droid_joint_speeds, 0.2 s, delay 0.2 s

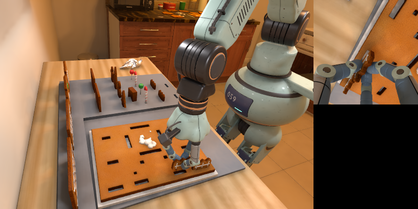R joints -24 43 94 4 37 113, 490 246 71, 1 9 -100, -3 -100 -9, 5, tips 0 -14 146, 7 5 144, -7 5 144. Torso joints 311. Base. Camera 706 514 447, -36 -75 -55, -92 37 10

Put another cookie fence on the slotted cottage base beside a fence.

[0.00, 0.03, 0.01, 0.00, -0.04, -0.01, 1.00, 0.000, 0.000, 0.000, 0.000, 0.000, 0.000, 0.000, 0.000, 0.000, 0.000, 0.000, 0.000, 0.00]
